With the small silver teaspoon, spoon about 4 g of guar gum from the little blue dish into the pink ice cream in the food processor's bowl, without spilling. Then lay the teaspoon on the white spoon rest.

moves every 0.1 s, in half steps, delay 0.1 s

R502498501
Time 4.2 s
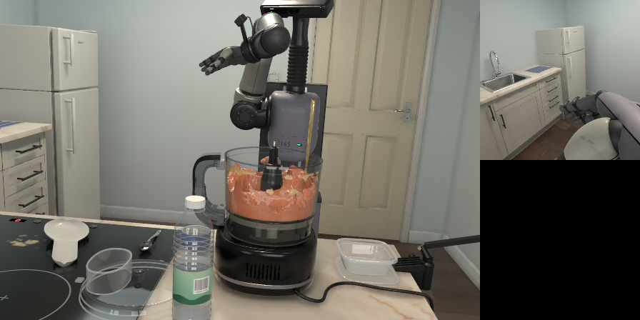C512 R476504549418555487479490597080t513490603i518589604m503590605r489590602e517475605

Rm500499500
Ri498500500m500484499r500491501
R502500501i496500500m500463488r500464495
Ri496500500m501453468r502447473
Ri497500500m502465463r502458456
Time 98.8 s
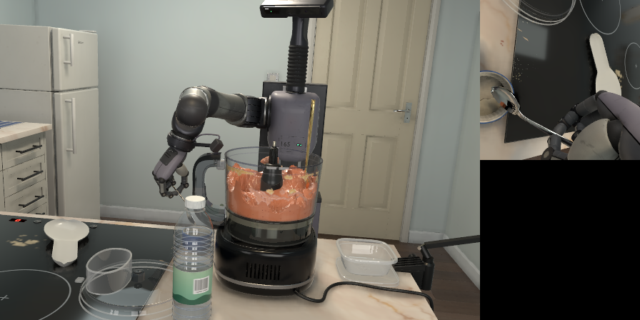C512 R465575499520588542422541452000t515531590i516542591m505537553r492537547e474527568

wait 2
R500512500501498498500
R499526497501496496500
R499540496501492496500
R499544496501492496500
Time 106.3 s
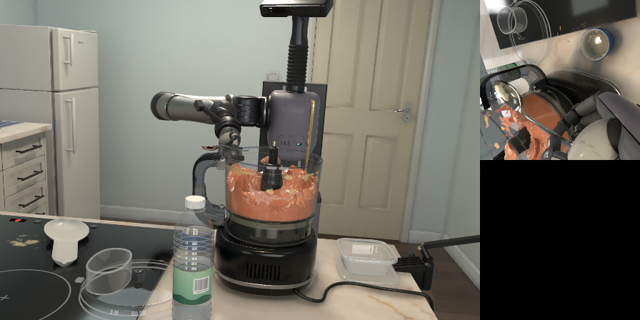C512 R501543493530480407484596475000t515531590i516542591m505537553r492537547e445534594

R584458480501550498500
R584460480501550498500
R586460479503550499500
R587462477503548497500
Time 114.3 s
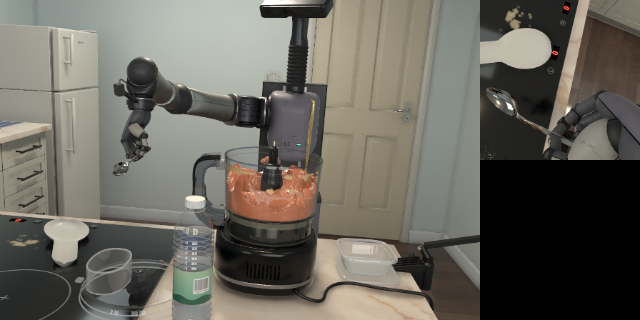C512 R440558502542579456432560543000t515531590i516542591m505537553r492537547e453528584

R410542501497462530500
R411542501497462530500
R411542501497462530500
R413544502497462529500
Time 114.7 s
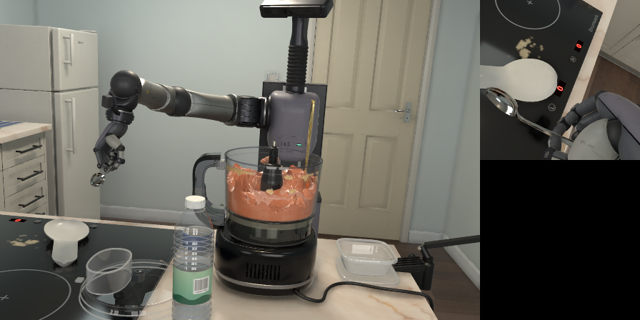C512 R425566502538585463416548525000t515531590i516542591m505537553r492537547e452530584

R415544503497462529500
R420546502498464527500
R434552502499470523500
R451558501498478518500
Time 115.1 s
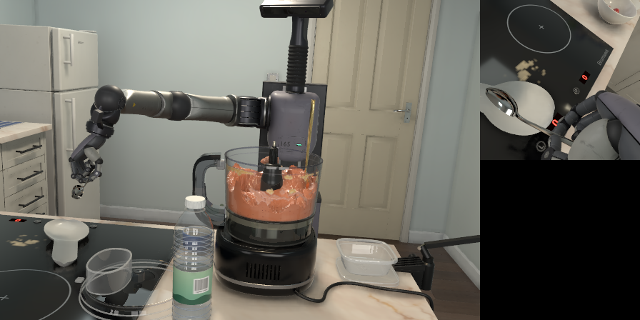C512 R411574503532590470407535506000t515531590i516542591m505537553r492537547e453534583

R472562502498488512500
R487558502
R497540503
R501520503
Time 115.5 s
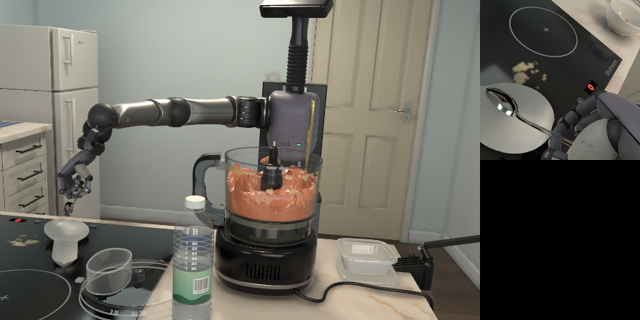C512 R407584503529591471405530501000t515531590i516542591m505537553r492537547e452538584

hold
hold
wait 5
R501504503
R499514502502500501500
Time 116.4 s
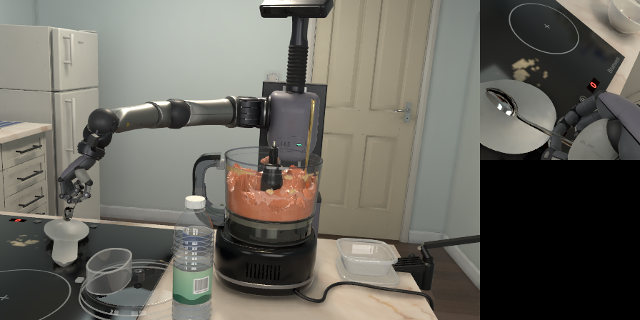C512 R407585503529591471405530501000t515531590i516542591m505537553r492537547e452538584

R499522502503502499500
R499528502
R502526501503502499500
R501524503
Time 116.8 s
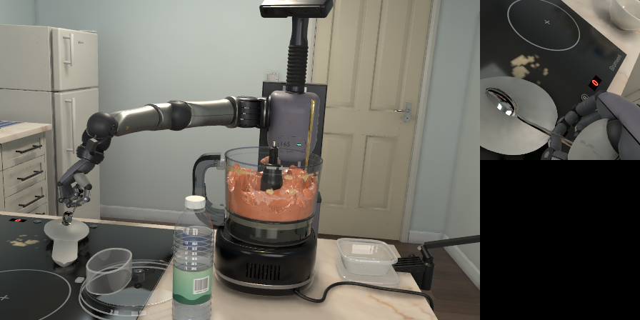C512 R406589503529591472405531502000t515531590i516542591m505537553r492537547e454540582

R501516503
R501512503
hold
hold
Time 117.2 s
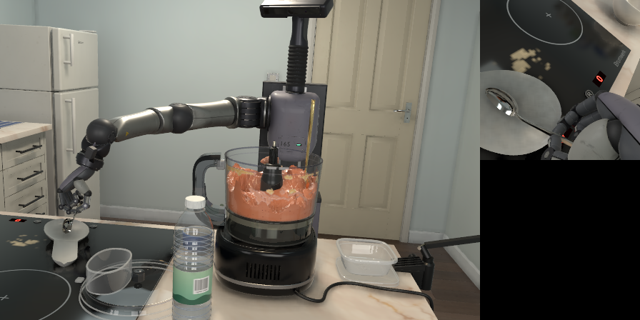C512 R406592503529591472405531502000t515531590i516542591m505537553r492537547e455542581

hold
hold
Rt501504499i501496498
Rt500501500i500499500
Rt500499500i500501500
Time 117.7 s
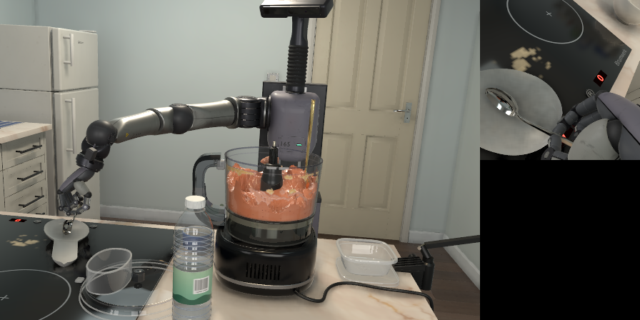C512 R406592503529592472405531502000t515531591i517542592m505537553r492537547e455542581

Rt500497499i499502500
Rt500496499i499503499
Rt500492500i499511500m500499502r500499502
Rt499485501i498518499m500498503r500499504
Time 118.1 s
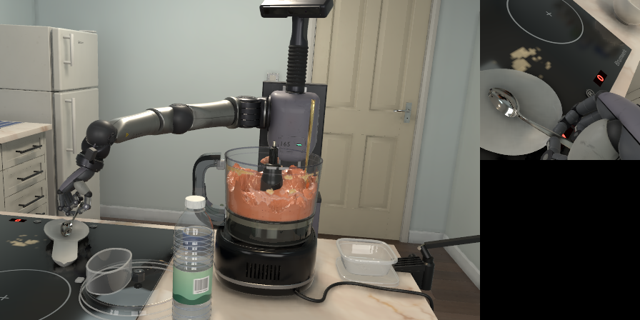C512 R406592503529591472405531502001t515527590i516545592m505537553r492537547e455542581

Rt498480504i497523500m500499506r500499504
Rt498484504i498518502m500500505r500499505
Rt499492501m500501505r500499504
Rm500501504r500499504
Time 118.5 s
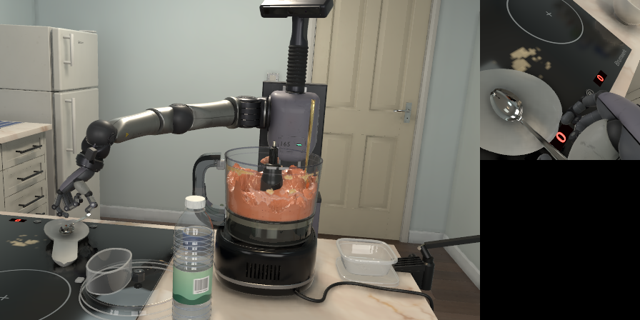C512 R406592503529591472405531502033t513508594i513570593m505536559r492535552e455542581

hold
hold
R502496501
hold
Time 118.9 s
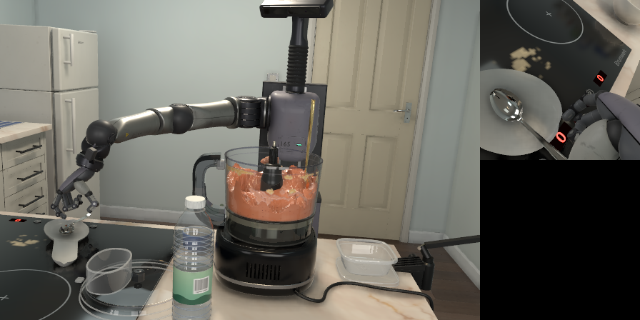C512 R406592503529592472405531503035t513507593i513571594m505537562r492534555e455542581

hold
R504494501
hold
R503490503
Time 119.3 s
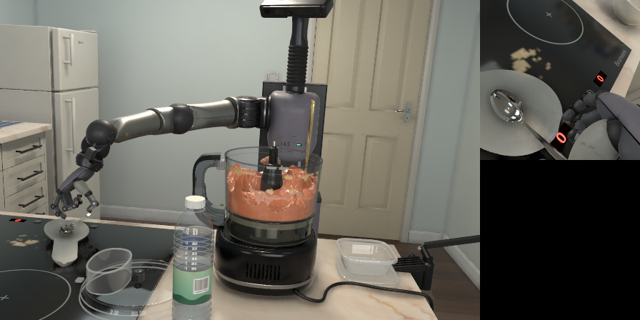C512 R406592503529591472405531502035t513507593i513572594m505537562r492534555e455541580

R501486503
R501478503
R503470503
R505460506
